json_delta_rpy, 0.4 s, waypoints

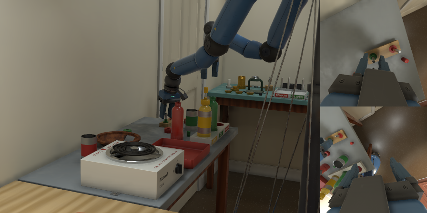R 510 -226 227, 0 0 -100, 0 -100 0, 94. L 595 11 55, 24 -9 -97, -35 -94 0, 34. Base. Camera -582 1660 521, 58 -79 -21, -80 -60 2

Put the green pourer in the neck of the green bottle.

{"right": {"position": {"x": -0.3, "y": 0.1, "z": 0.1}}, "left": {"position": {"x": 1.0, "y": -0.6, "z": -2.2}, "rotation": {"roll": -0.1, "pitch": 0.4, "yaw": 0.0}, "grip": 0.00}}
